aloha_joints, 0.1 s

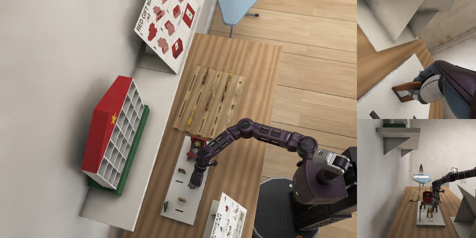R joints 73 33 -82 69 106 -44 -62, 615 -69 74, 29 8 -96, 17 98 13, 2, tips 13 33 104, 18 47 106, 4 46 106, -10 58 103, -23 59 92. Torso joints 656. Base. Camera 577 332 1794, 7 -42 -90, -100 1 -8
[1.277, 0.581, -1.436, 1.211, 1.849, -0.765, -1.085, 0.02, 0.013, 0.033, 0.104, 0.018, 0.047, 0.106, 0.004, 0.046, 0.106, -0.010, 0.058, 0.103, -0.023, 0.059, 0.092, 0.656, 0.000, 0.000, 0.000]

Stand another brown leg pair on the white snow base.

[1.278, 0.581, -1.436, 1.212, 1.849, -0.765, -1.085, 0.12, 0.010, 0.022, 0.103, 0.018, 0.055, 0.106, 0.004, 0.055, 0.105, -0.010, 0.059, 0.103, -0.023, 0.060, 0.092, 0.656, 0.000, 0.000, 0.000]
